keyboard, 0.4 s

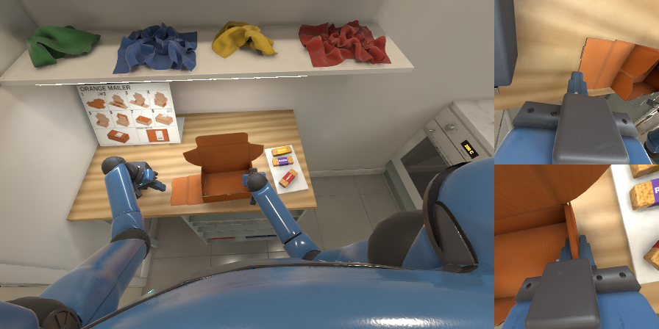R 23 826 446, -6 82 57, 99 -1 12, 14. L -375 807 380, 42 91 6, 90 -42 14, 0. Base. Camera 854, 0 85 53, 100 0 0

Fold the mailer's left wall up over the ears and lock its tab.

R> d3 k1 j9 x3 L> d25 f19 w13 e1
